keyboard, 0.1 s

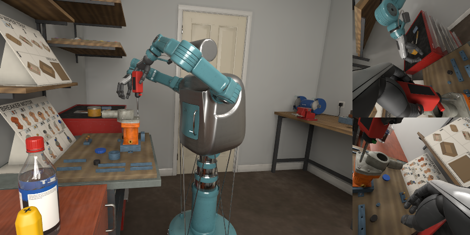R -303 126 1261, 0 100 0, -65 0 -76, 13, tips 15 33 124, 24 61 125, 6 61 125. L -196 27 1091, -29 92 -27, 69 1 -73, 36, tips 13 -20 124, 21 -71 125, 5 -71 126. Base. Camera 392, 1 19 98, 100 -3 0

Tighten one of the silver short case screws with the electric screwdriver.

R> x1 L> x15
